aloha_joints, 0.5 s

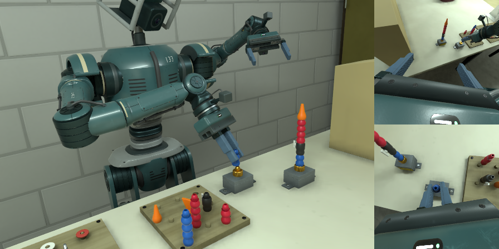R joints 79 16 -81 108 -132 85 67, 477 49 1089, 55 22 -81, 39 -92 1, 18. L joints 91 136 -56 135 -45 62 -28, 264 383 1291, 75 -35 -56, -47 -88 -8, 110. Torso joints 493. Base. Camera 1020 -380 1388, -84 46 -29, 50 87 -7
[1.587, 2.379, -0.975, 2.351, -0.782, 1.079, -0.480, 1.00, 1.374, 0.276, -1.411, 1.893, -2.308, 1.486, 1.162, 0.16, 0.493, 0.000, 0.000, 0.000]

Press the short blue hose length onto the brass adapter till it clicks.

[1.585, 2.377, -0.976, 2.350, -0.783, 1.078, -0.479, 1.00, 1.344, 0.274, -1.436, 1.870, -2.346, 1.451, 1.160, 0.00, 0.493, 0.000, 0.000, 0.000]
